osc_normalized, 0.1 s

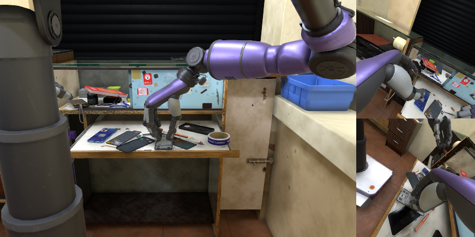R 549 -224 38, 1 -2 -100, 4 100 -2, 17, tips 26 60 218, 37 104 220, 7 102 219, -22 105 213, -48 109 192. L 539 169 222, 57 -64 -51, -77 -64 -5, 86, tips 26 -26 218, 37 -138 219, 7 -138 219, -22 -139 213, -48 -143 191. Camera -452 -272 434, 95 -1 -31, -1 -100 0

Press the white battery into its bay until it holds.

[0.012, 0.002, 0.001, -0.015, -0.006, 0.000, 0.84, 0.000, 0.003, -0.006, 0.000, -0.016, -0.006, 0.000, -0.006, 0.000, 0.000, 0.000, 0.000, 0.000, 0.000, 0.000, 0.000, 0.000, 0.000, 0.000, 0.000, 0.000, -0.03, 0.000, 0.000, 0.000, 0.000, 0.000, 0.000, 0.000, 0.000, 0.000, 0.000, 0.000, 0.000, 0.000, 0.000, 0.000]
